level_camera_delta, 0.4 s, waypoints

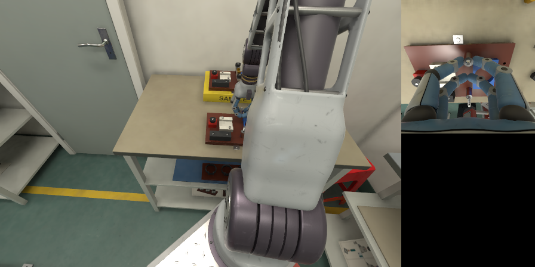R 175 478 557, 0 100 1, 100 0 -7, 12, tips 18 -13 147, 18 15 147, -18 5 144, -18 -8 145. Base. Camera 543, 0 74 67, 100 0 0

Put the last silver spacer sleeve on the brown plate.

R500511500500500500488t500507497i500489496m500497499r500503499 B500500500
